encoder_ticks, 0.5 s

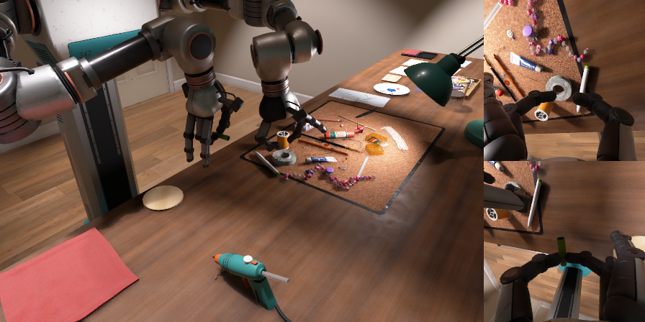R joints 71 25 -70 105 81 -91 161, 572 -43 106, -2 26 -96, 9 -96 -26, 4, tips 0 -13 128, 23 78 145, 0 8 130, -23 78 145. L joints 88 10 -96 54 -98 87 -70, 671 85 63, 7 18 -98, -42 -89 -19, 23, tips 0 21 129, 23 -102 129, 0 -19 131, -23 -102 129. Torso joints 603. Camera 1077 -555 475, -55 65 -52, 77 64 -2
2852,2332,1256,3247,2966,1010,3874,4,0,-13,128,23,78,145,0,8,130,-23,78,145,3045,2162,952,2665,931,3041,1252,23,0,21,129,23,-102,129,0,-19,131,-23,-102,129,603

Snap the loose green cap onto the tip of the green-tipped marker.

2748,2448,1340,3371,3044,1145,3802,0,0,1,119,23,78,145,0,-13,115,-23,77,145,3025,2101,949,2598,922,3025,1249,22,0,21,129,23,-102,129,0,-19,131,-23,-102,129,603
